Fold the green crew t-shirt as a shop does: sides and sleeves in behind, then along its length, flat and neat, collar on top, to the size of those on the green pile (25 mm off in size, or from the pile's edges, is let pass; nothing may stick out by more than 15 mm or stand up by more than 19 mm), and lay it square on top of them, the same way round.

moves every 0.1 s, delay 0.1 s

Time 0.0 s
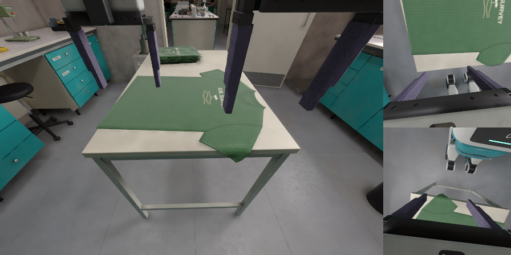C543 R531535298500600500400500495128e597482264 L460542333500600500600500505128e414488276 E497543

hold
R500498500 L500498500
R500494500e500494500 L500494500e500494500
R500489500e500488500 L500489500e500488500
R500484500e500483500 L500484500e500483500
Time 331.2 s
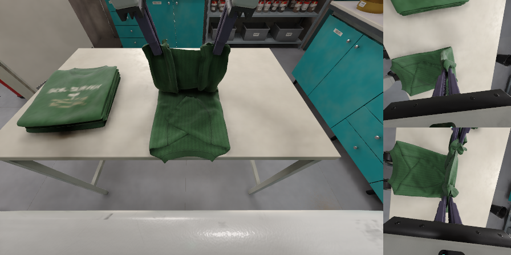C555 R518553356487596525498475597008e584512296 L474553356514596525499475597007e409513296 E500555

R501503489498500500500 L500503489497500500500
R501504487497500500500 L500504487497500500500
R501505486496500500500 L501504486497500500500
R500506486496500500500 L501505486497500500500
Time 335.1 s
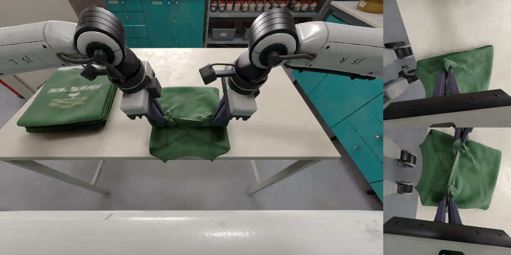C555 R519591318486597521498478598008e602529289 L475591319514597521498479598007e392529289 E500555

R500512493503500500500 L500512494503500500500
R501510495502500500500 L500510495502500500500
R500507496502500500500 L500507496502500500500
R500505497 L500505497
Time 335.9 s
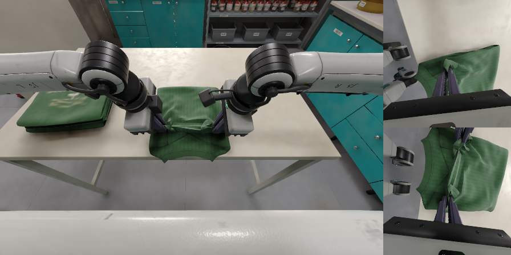C555 R519597315486596525498474597008e603532289 L475597317514596525498475597007e391532289 E500555

hold
R500500500501501499519 L500500500500500500519
R500500500500501499500
R500500499499500500500 L500500499499500500500
R500500499498500500500 L500500498497500500500
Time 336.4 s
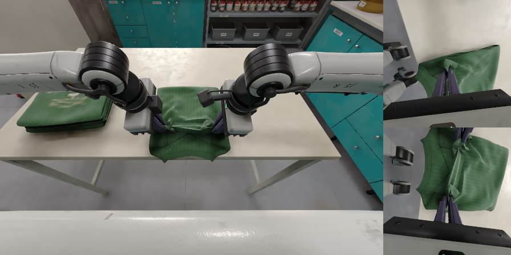C555 R519597315487596525499474597008e603532289 L475597316514596524498476597018e391532289 E500555

R500500498497500500500 L500500498497500500500
R500500497497500500500 L500500498497500500500
R500501496496500500500 L500501496497500500500
R500501495496500500500 L500501494496500500500
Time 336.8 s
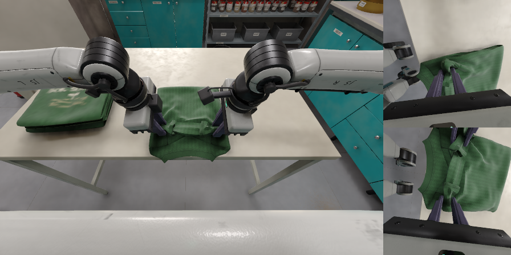C555 R519597314487597520499479598027e602532289 L475597315514597520498480598026e391532289 E500555

R500501493496500500500 L500501492496500500500
R500501491496500500500 L500501490496500500500
R500501490496500500500 L500501489496500500500
R500501489496500500500 L500501489496500500500
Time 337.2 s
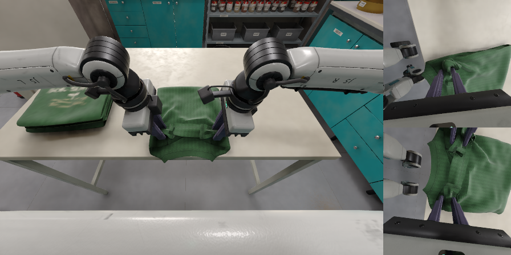C555 R519597310487598514499485599027e602532289 L475597311514598514498486599026e391532289 E500555

R500501490496500500500 L500501488496500500500
R500501490496500500500 L500501488496500500500
R500502490496500500500 L500501489496500500500e498497499
R500502489496500500500 L499502489496500500500
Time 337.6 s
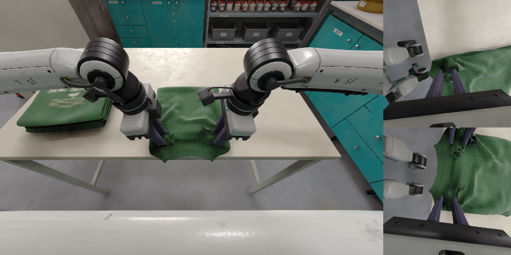C555 R519598306487599509499491600027e602533289 L475598306514599508498492600026e391533289 E500555

R500501489497500500500 L500501489496500500500
R500501489497500500500 L500501488496500500500
R500501489496500500500 L500501488497500500500
R500501489497500500500 L500501489498500500500
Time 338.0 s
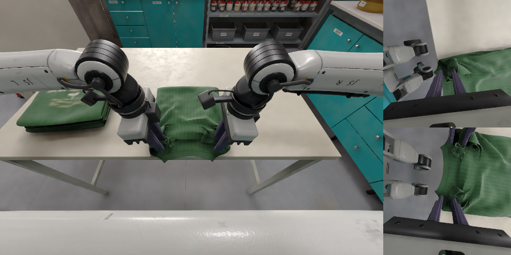C555 R519598301487599504499496600027e603533289 L475598301514599503498498600026e391532289 E500555

R500500489498500500500 L500500489498500500500
R500500489 L500500489
R500500489499500500500 L500500489499500500500
R500500489 L500500488
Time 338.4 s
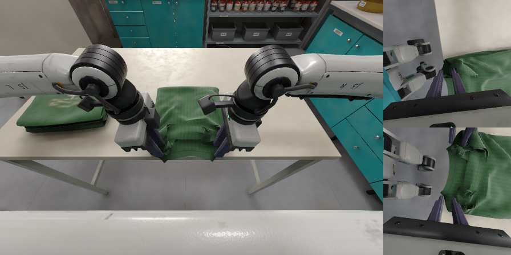C555 R519598296487599501499498600027e603534289 L475598296514599501498500600026e390532288 E500555

R500500489 L500500488
R500499489 L500499489
R500499489 L500499490
R500498489 L499498490
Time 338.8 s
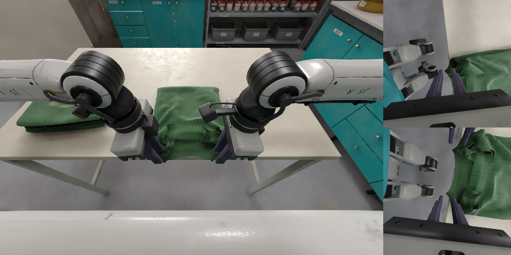C555 R519598291487599501499499600027e603534289 L475598291514599500498500600026e390532288 E500555

R500497489 L499497489
R500496490e500494500 L500496490
R500494490 L500494491
R500492490 L499492491
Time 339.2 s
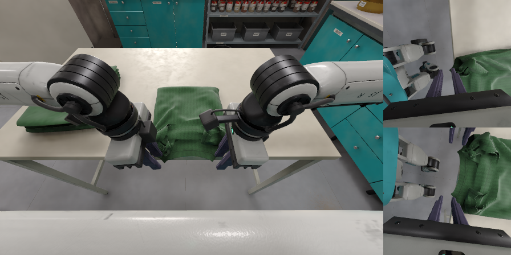C555 R519596286487599501499499600027e603532289 L474596286514599500498500600026e390531288 E500555

R500493492 L499493493
R500494495 L500495495
R500497497 L500497498
hold
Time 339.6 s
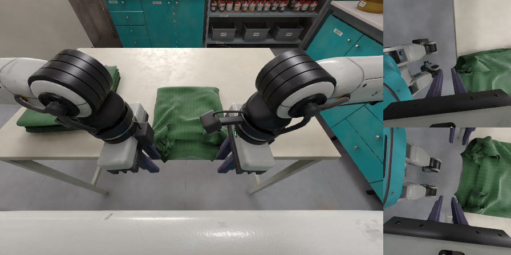C555 R519594283487599501499499600027e603530289 L474594284514599500498500600026e389530287 E500555

R500500500
L500500500
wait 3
R500500501
hold
hold
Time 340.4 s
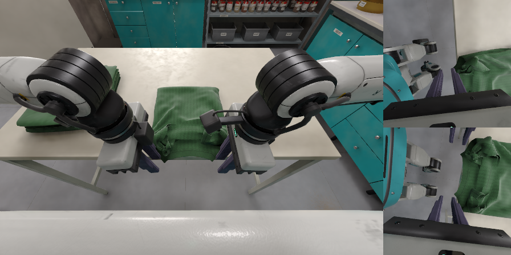C555 R519594283487599501499499600027e603530289 L474593284514599500498500600026e389530287 E500555

hold
R500498503 L500498503
R500495507499499501500 L500496507
R500492512 L500493512500500501500
R501491517500500500503 L501490517500500501503
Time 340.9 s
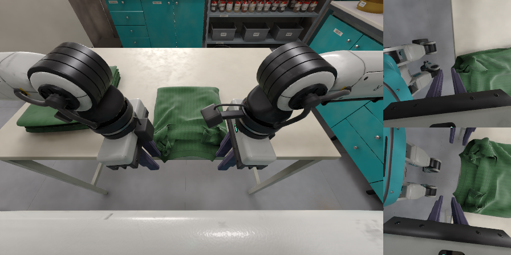C555 R519591286486599500498500600027e604530288 L474592287514599500498500600026e390529288 E500555

R501491521 L501490521
R501491522500500500505 L500492522500500500505
R500494523 L500495524
R500497524500500500507 L501497525500500500503e505496503
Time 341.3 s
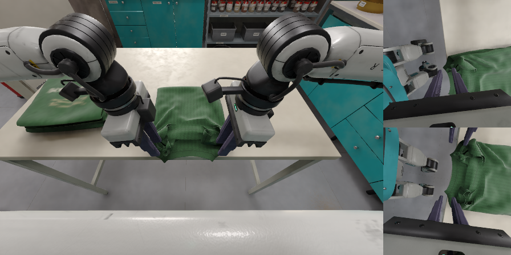C555 R519588296486599500498500600027e603529288 L474588297513599500498500600031e391528289 E500555

R500499524 L502498525
R501500524501500500510 L501499525
R501500525 L501500526
R500500525 L501500526501500500505
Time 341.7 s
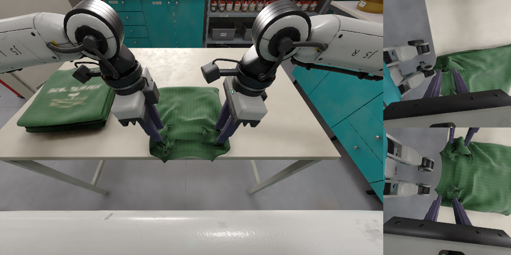C555 R520588307486599500498500600037e602529289 L475588308513599499498501600034e394528290 E500555

R500500523 L501499525
R501499521500500500504 L501499523
R500499516 L501500517
R499500510 L500500511
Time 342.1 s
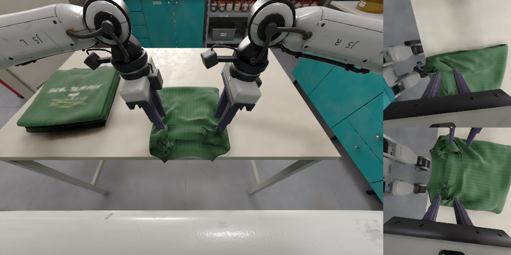C555 R520588316486599499498500600041e600530291 L476588318513599500498501600039e396528292 E500555

R500500505 L500500506
hold
hold
hold
L500500499499497499500
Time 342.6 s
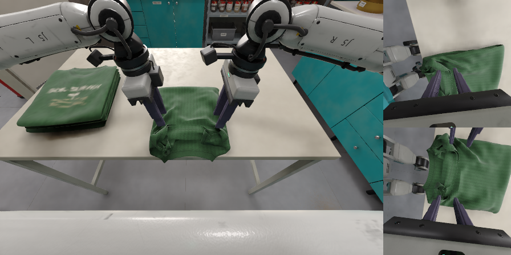C555 R520588317486599500498500600041e599530291 L476588319513599500498500600039e397528293 E500555

L500500499498494499500
R500500500500500501500 L500500499498490500500
L501500499498486500500
R500500500500500501500 L501500499498485500500
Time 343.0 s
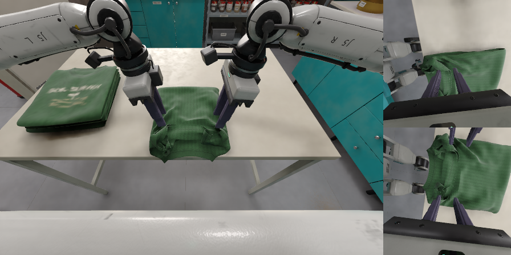C555 R520588317485599500498500600041e600530291 L476588319514599499486503599039e397528292 E500555

L500501499498484500500
R500500501500500501500 L500501499498484500500
R501501501500501502500 L501501499498485500500
R501501501500501502500 L501501498498485500500
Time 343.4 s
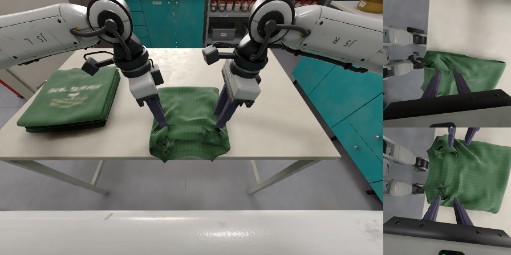C555 R520587318484599500498500600041e601531290 L476588319514599499463506593039e397528292 E500555

R501500500500500502500 L501501498498485500497
R500500500500500502500 L500501499498485500500e499495499
R500500501500500502500 L501501499498484500500
R500500501500500502500 L501501499498484500500
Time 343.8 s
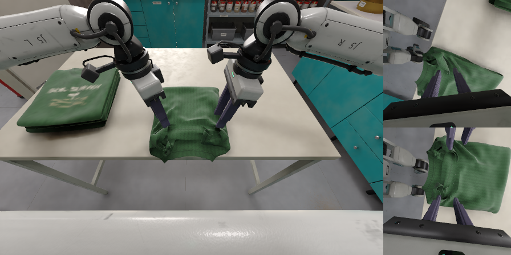C555 R520588318480598500499499600041e603532289 L476588318514599500442509581036e396527292 E500555

R501500501500500502500 L500501499498485500500
L500501499497485500500
R500500501501500502500 L501502499497485500500
R500500501 L501502499498485500500
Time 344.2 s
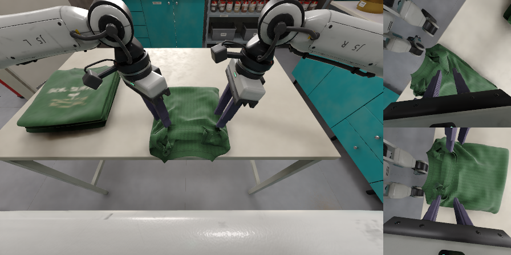C555 R521588318478598500499499600041e604532288 L476589317514599499424512564036e396527292 E500555

R501500500500500502500 L501502498498485500500
R500500500500500502500 L501502499498484500500
R500501501500500502500 L501502499498484500500
R501501501500500502500 L501503498498485500500
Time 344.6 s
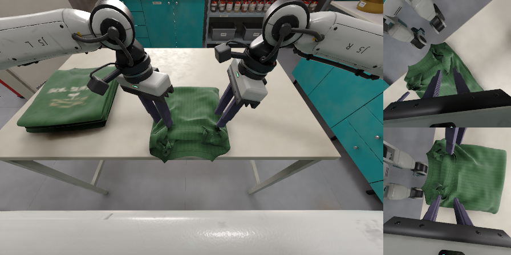C555 R521588318475597501499498600041e606533287 L477590317514599500411513543036e396527292 E500555

R501500501500500502500 L501503499498485500500
R500500501500500502500 L501503499498485500500
R500500501500500502500 L501504499498485500500
R501500501500500502500 L501504499498487500500
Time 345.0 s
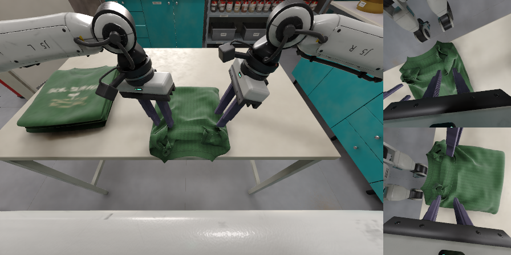C555 R521588319472596501499498600041e607534286 L477591316514599500403514521036e397528292 E500555

R501500500500500502500 L501504499498489500500
L500504499498491500500
R500500501500500502500 L500505499499493500500
L500505500500496500500
